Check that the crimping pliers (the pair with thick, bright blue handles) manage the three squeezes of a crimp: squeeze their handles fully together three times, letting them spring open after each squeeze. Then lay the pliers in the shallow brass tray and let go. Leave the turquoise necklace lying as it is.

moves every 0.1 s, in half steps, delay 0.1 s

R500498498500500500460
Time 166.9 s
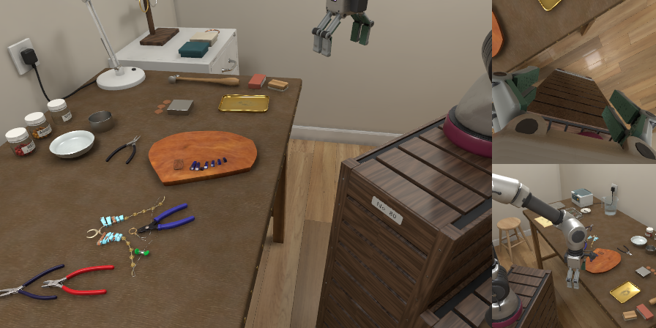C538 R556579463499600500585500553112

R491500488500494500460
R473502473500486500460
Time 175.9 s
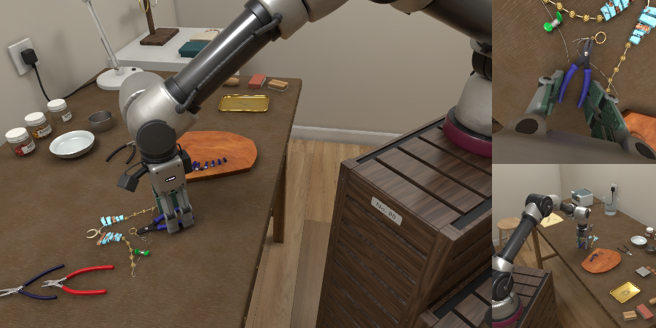C538 R459625371500600500453500588055

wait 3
R502498500500500500476
hold
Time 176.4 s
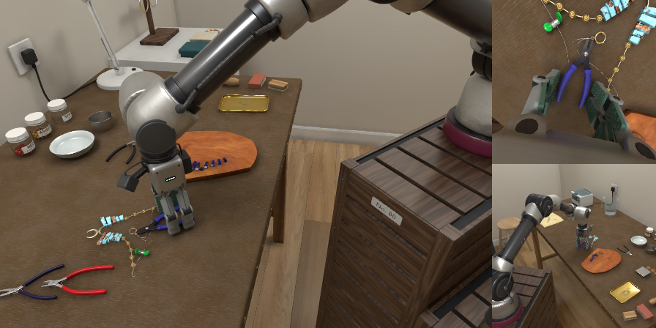C538 R459625371500600500453500588057

hold
hold
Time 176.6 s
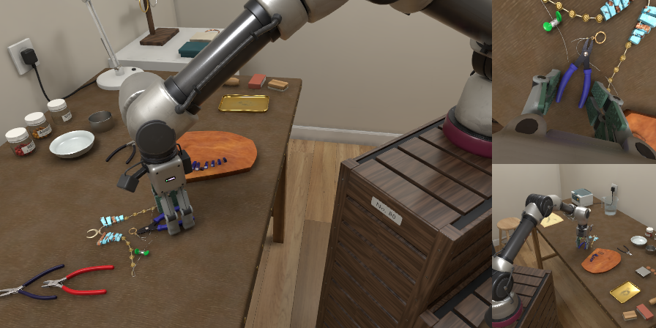C538 R459626371500600500453500588054

hold
R504496498
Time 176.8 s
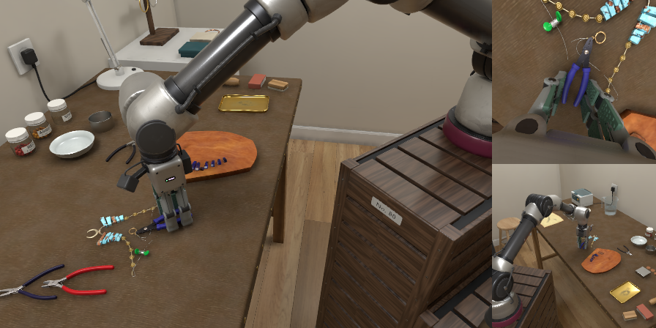C538 R459626371500600500453500588036

hold
R502496498500500500496
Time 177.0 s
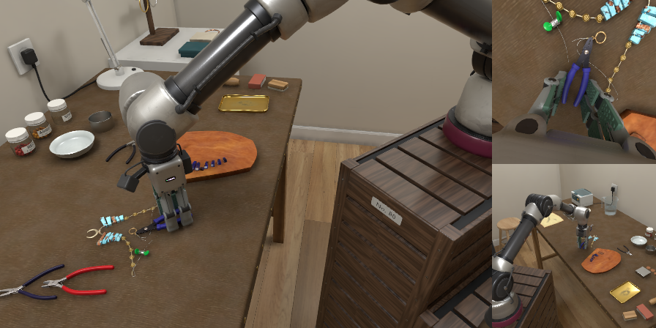C538 R460626371500600500453500588036

R502496500
hold
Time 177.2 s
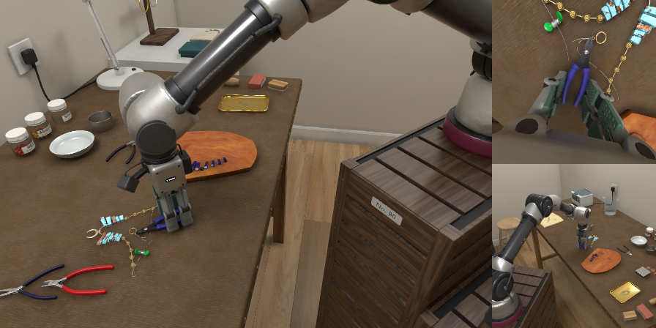C538 R460626371500600500453500588036

hold
R502496500500500500521
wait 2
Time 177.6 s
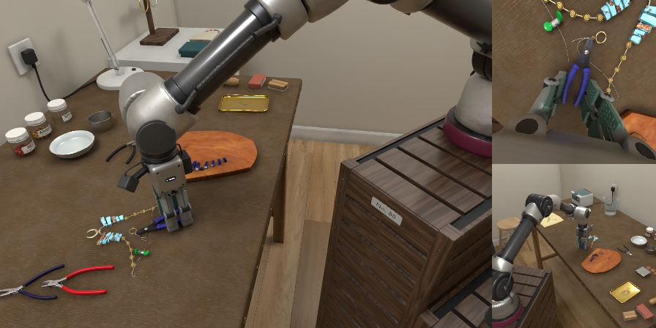C538 R460626371501600500453500588036

hold
hold
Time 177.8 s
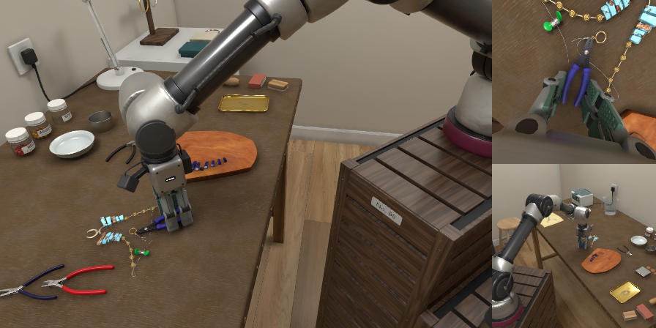C538 R460626371501600500453501588043

hold
R502488498
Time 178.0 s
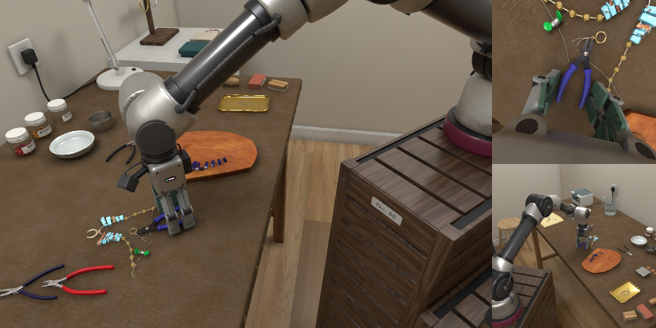C538 R460625371501600500453501588057

R502472498
R502468498
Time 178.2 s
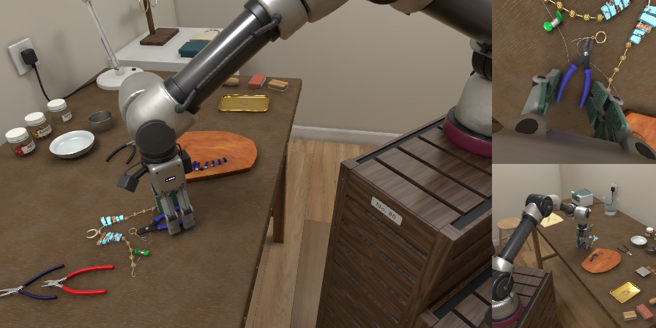C538 R460625371501600500453501588057

R502480500
hold
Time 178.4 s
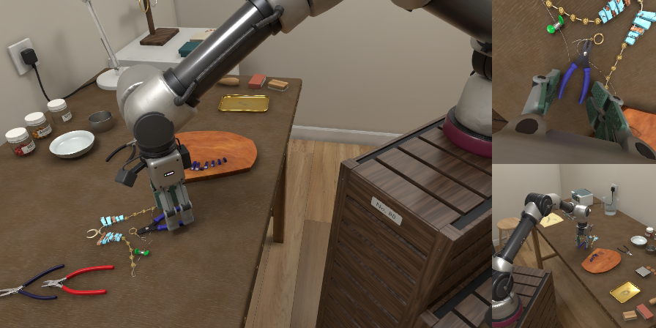C538 R460622371500600500453500588057

hold
hold
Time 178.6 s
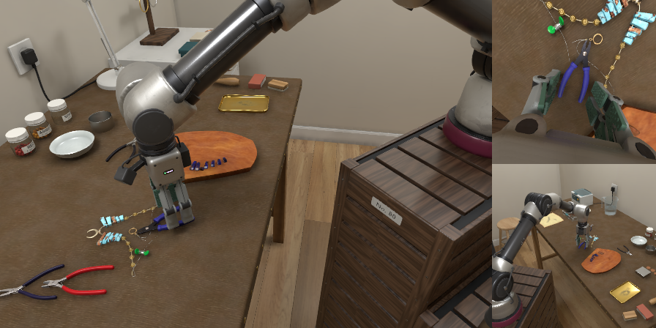C538 R459621371501600500453501588057

R502496500500500502465
hold
hold
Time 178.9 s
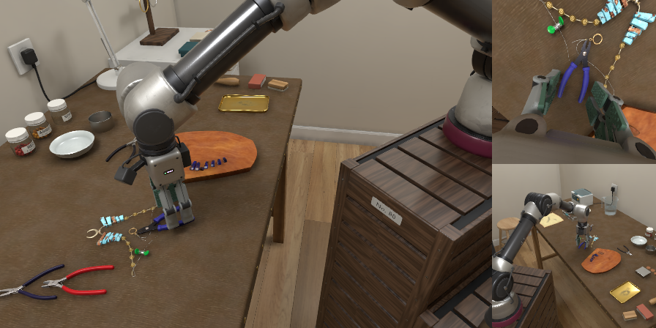C538 R459621371500600500453500588057

hold
hold
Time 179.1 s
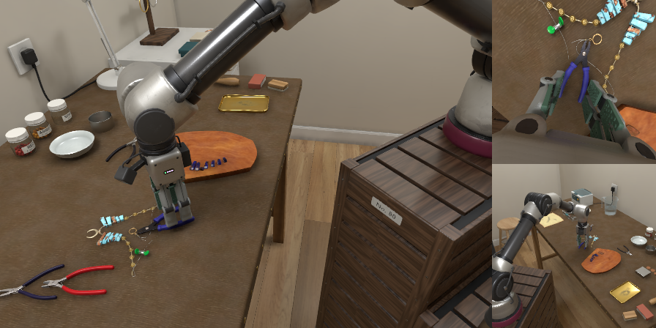C538 R459621371500600500453500588023

hold
R508498492502504500500
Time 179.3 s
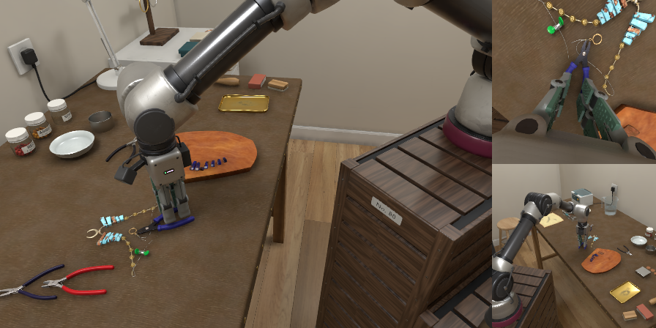C538 R459621371500600500453500588022

R517496483502510500500
R521500477500514500500
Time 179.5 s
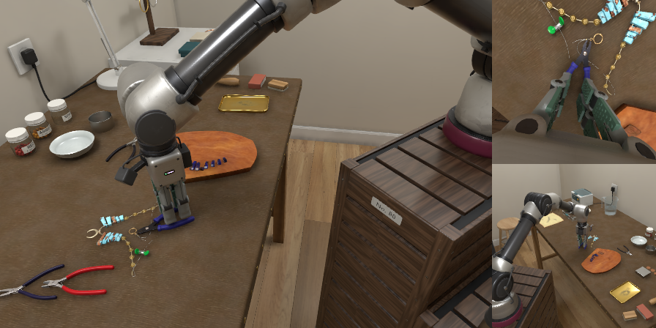C538 R461621370500600500455500589022

R519504483500512500500
R512512491500508500500
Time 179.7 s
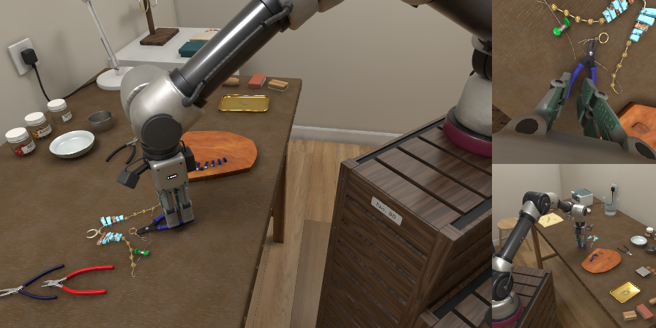C538 R462622368500600500460500592022

R508518494
R504518498
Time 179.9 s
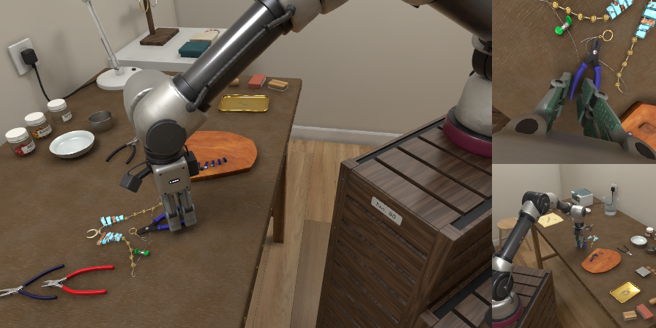C538 R463624368500600500461500592022

hold
hold
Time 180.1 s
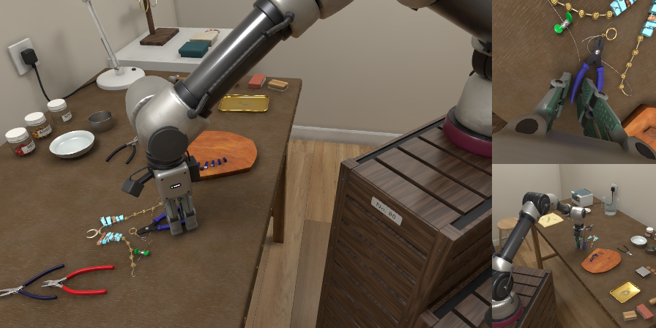C538 R463626367500600500461500592022

hold
R502496500500500500478
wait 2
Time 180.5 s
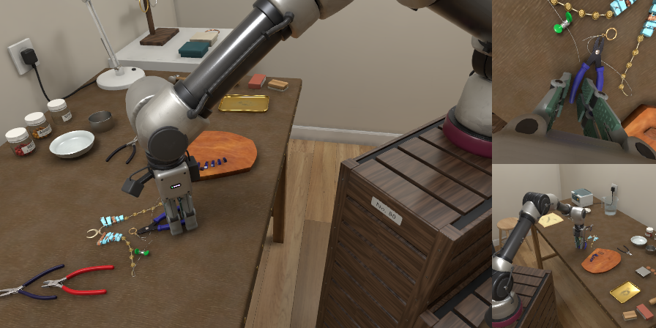C538 R463626367500600500461500592022

hold
hold
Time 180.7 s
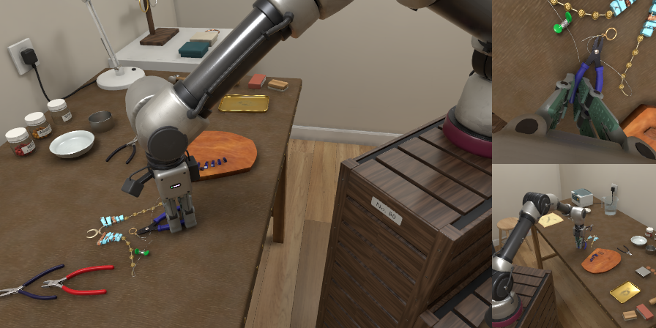C538 R463626367500600500461500592010

hold
R502488498
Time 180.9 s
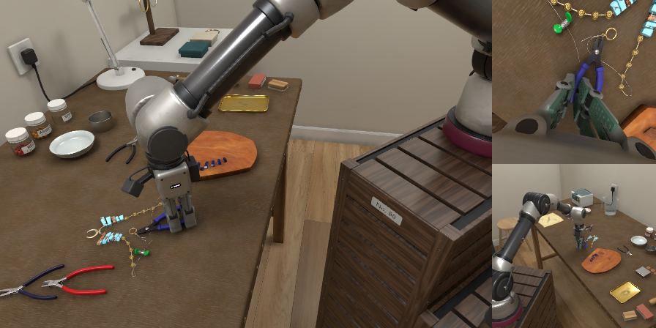C538 R463626367500600500461500592010

R502474498
R502454498
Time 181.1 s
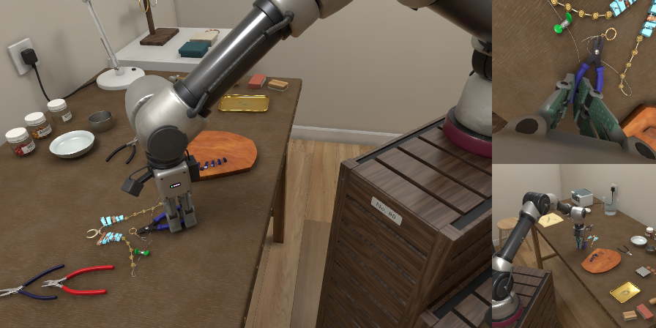C538 R463624367500600500461500592010

R502438500
R502442500
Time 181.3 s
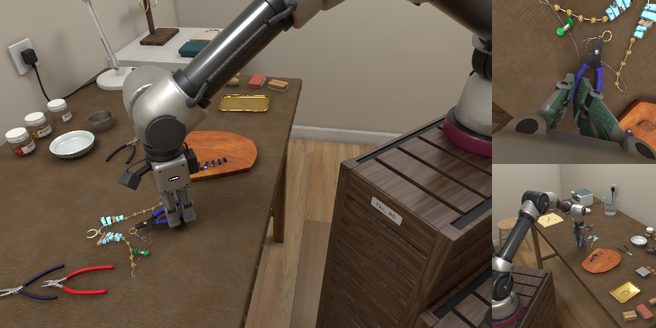C538 R463620367500600500461500592010

R502468500
hold
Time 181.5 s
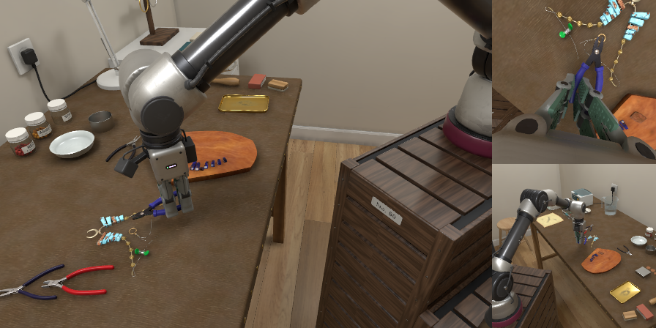C538 R463614367500600500461500592010

hold
hold
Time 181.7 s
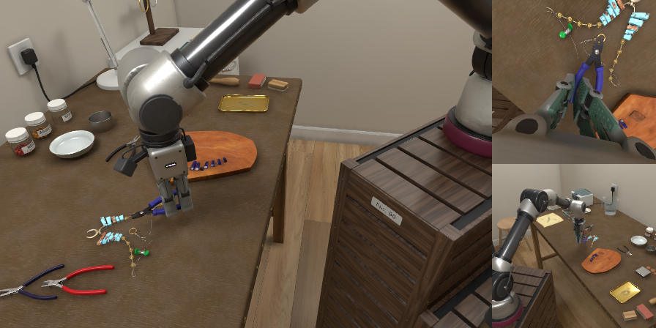C538 R463614367500600500461500592010

R511488521500504502500
R520480547500508502500
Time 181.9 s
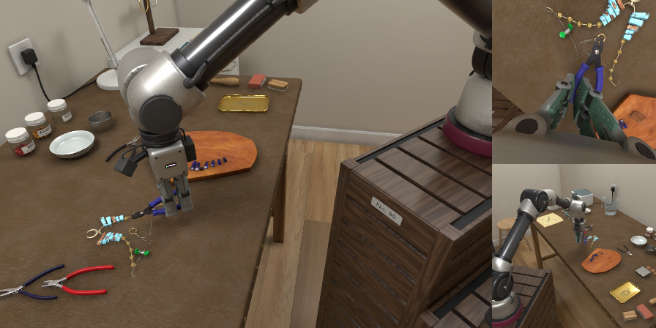C538 R464614369500600500462500592010

R528472577500512500500
R532472594502514500500
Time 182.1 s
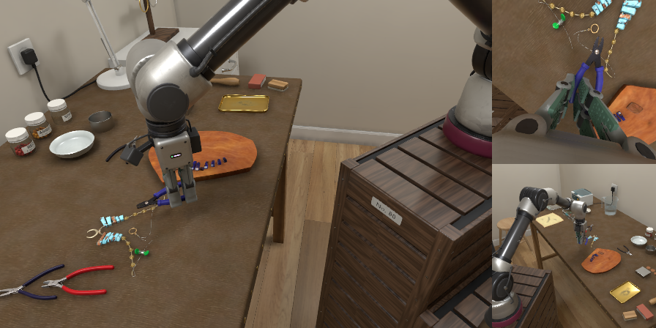C538 R465612374499600500464500593010

R537476604502514500500
R539480606500516500500
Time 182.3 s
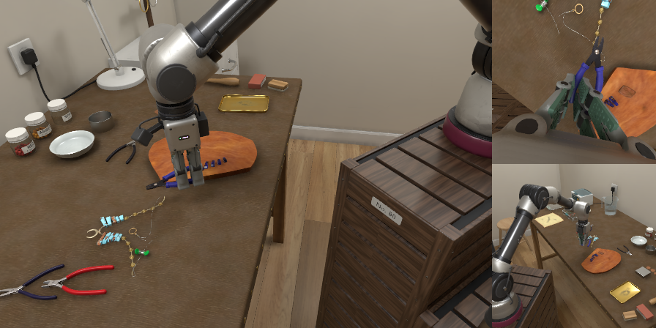C538 R468610384499600500469500595010

R539486608500516498500
R539490608502516498500
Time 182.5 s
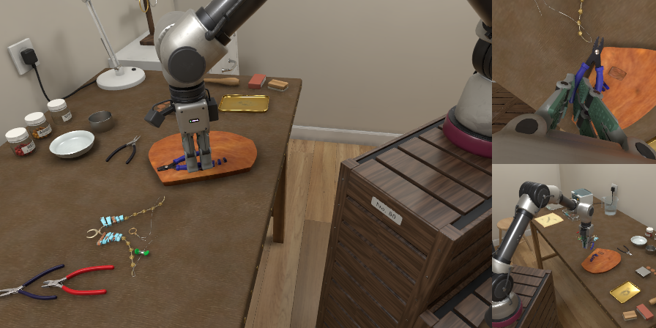C538 R472608395499600499475500597010

R537494608502516500500
R537496608502516500500
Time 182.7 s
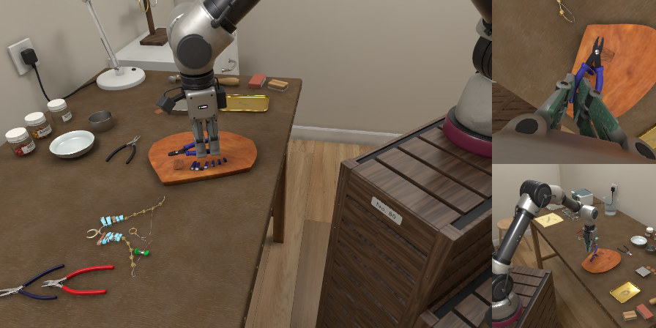C538 R476608406500600500480500598010

R539498608502516500500
R539496608502516500500
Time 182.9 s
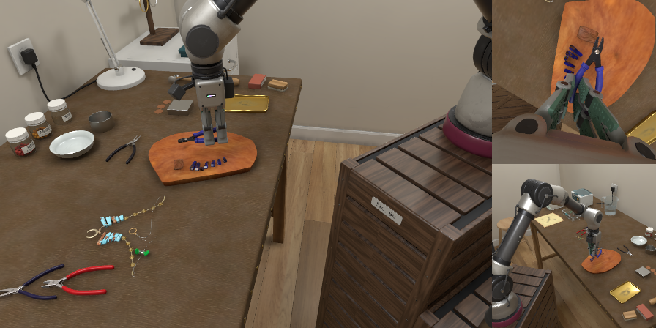C538 R479608418500600500486500599010

R539496608502514500500
R537496608502514500500
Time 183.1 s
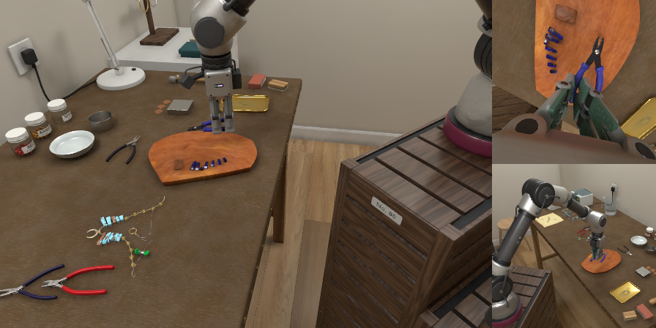C538 R483608429499600500492500600010

R537496606500516500500
R537496608500516500500
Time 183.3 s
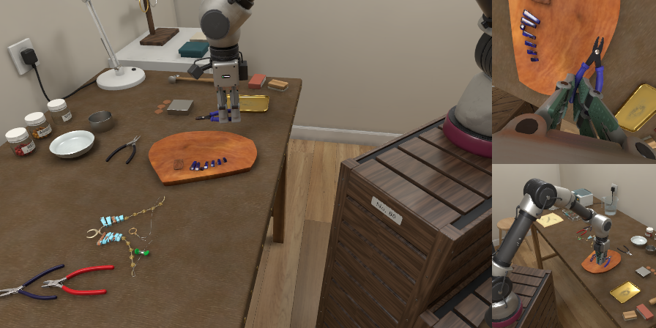C538 R488608443499600500498500600010

R539498608502516500500
R539502608502516498500
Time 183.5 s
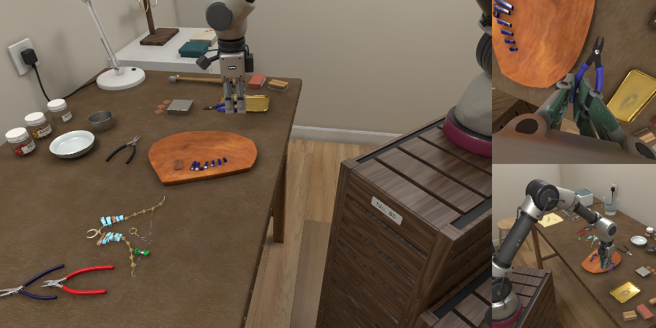C538 R490608451499600499502501600010

R537506606502516498500
R535510604502516500500
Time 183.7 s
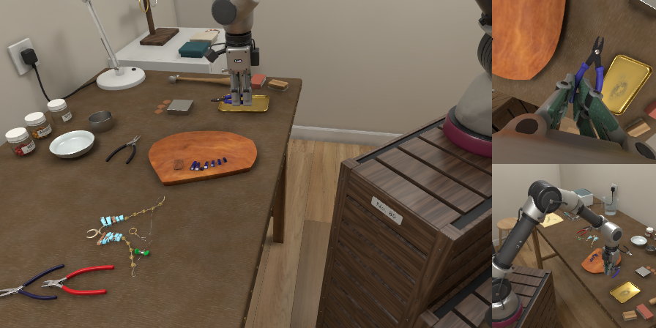C538 R495609465500600500510500600010

R532510592502516500500
R526510575502514500500
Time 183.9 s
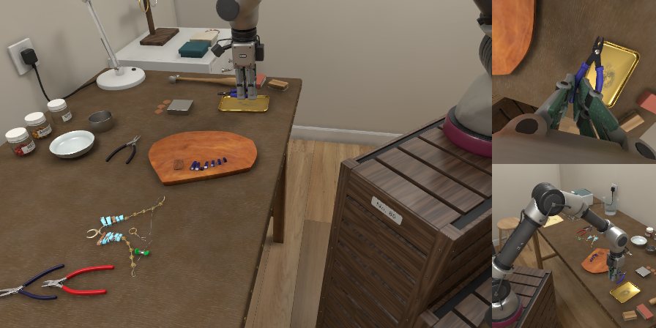C538 R497610473500600500514500599010

R519508555502512500500
R514506539502510500500
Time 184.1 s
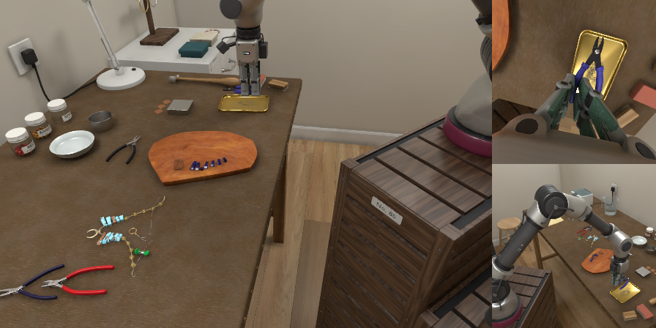C538 R500612481500600500519500598010

R509502520
hold
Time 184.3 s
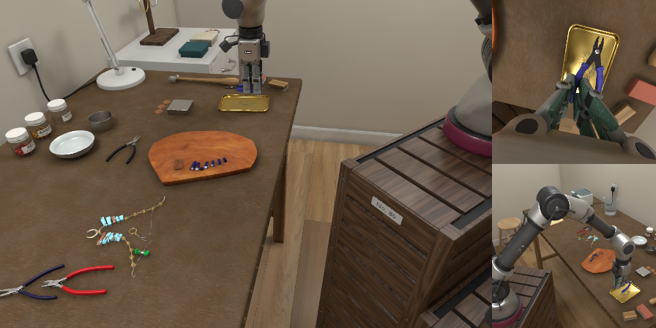C538 R501612484500600500522500598010

hold
hold
hold
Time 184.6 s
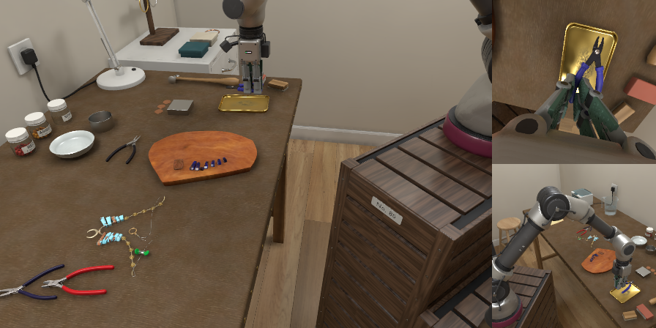C538 R501613484500600501522499598010

hold
R500496498
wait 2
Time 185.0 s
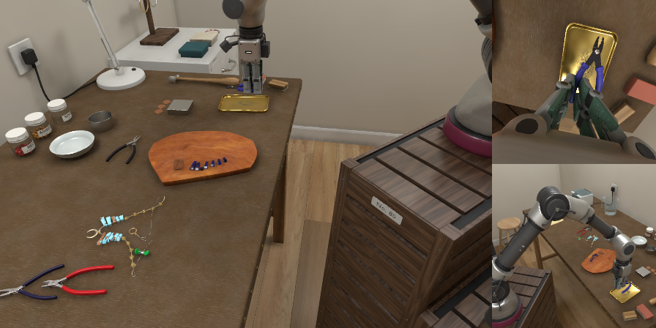C538 R501612484500600501522499598010

hold
R500524502
R500548504498502500500
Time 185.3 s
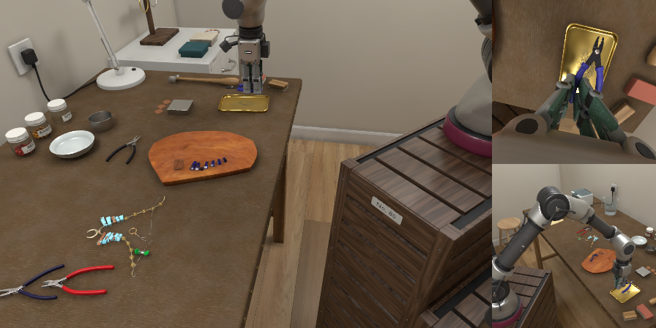C538 R501612484500600501522499598010

R500554502
R500536500
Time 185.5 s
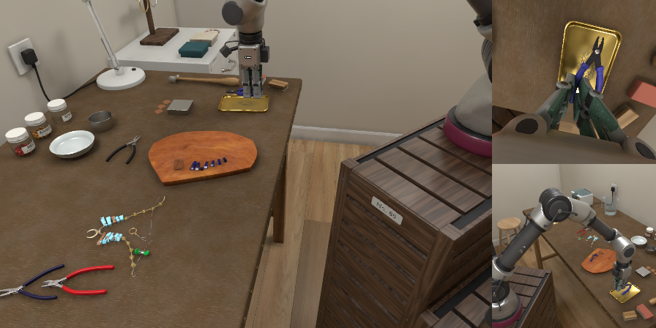C538 R501618485500600500523500597010

R502524498
R502516500
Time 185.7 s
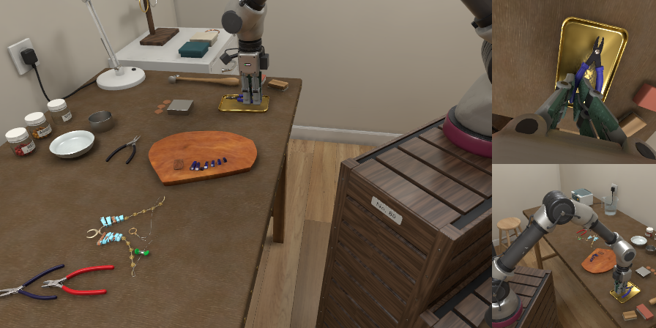C538 R500622485500600500523500597010

R502506500
hold
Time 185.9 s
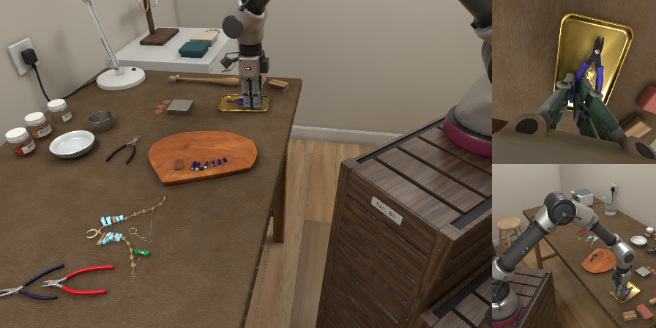C538 R500625485500600500523500597010

hold
R502500498500500500510
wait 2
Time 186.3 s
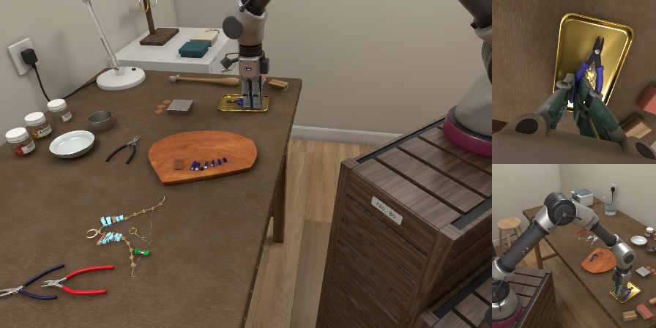C538 R500625485500600500523500597010

hold
hold
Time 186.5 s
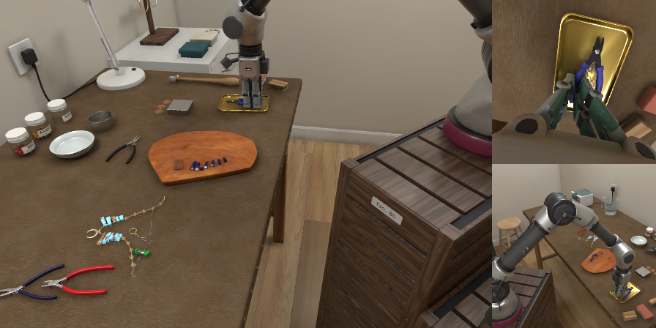C538 R500625485500600500523500597014

hold
R502488498
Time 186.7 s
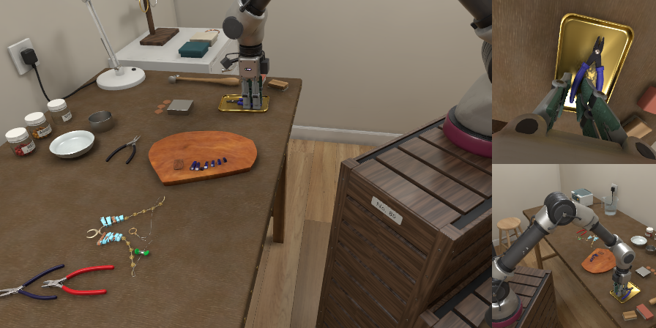C538 R500625485500600500523500597020

R502466498
R500434500
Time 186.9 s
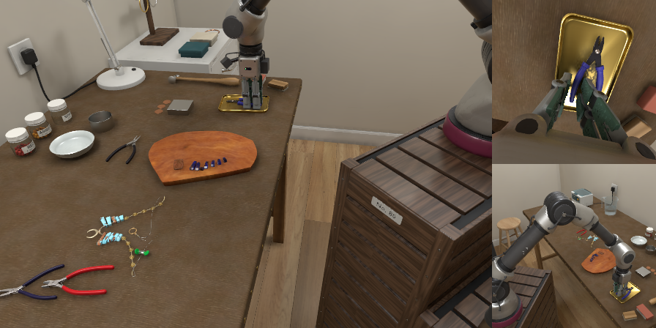C538 R501624485500600500523500597020

R500404500
R502394500
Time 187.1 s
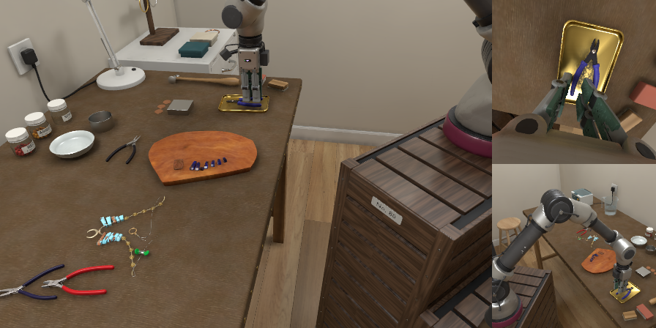C538 R500616485500600500523500597020

R504400498500500500500
R502428498
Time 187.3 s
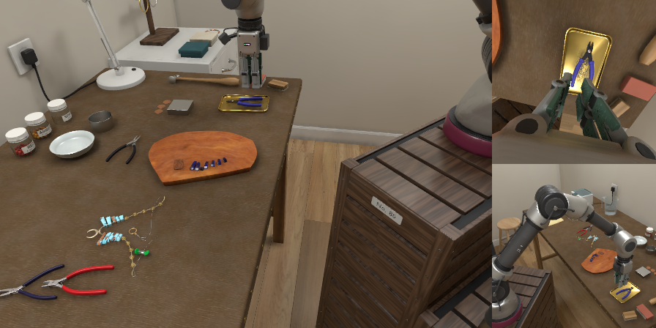C538 R500605485500600500523500597020

R500462498
hold
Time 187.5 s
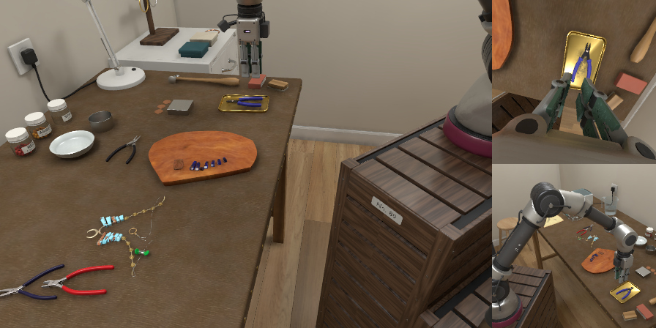C538 R500598485499600500523500597020

R502498500
hold
